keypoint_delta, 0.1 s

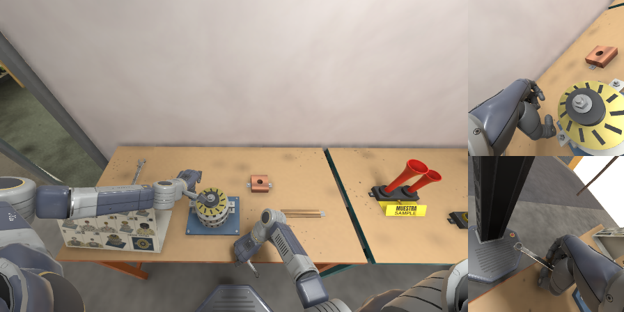R 48 841 167, -1 100 -1, -83 -2 -56, 9, tips 17 30 106, 18 64 108, 7 44 74, -10 40 66, -21 39 59. L -152 671 391, 3 99 13, -25 14 -96, 20, tips 17 -22 107, 17 -71 108, 6 -43 74, -10 -40 66, -22 -39 59. Base. Head 0 50. Camera 837, 0 77 64, 100 0 0

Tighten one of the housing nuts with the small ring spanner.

R500500500494500496506500504t500505500i500495500m500500500r500500500l500500500 L500500500499501496501499504t500500500i500500500m500499499r500500500l500500499 B500500500
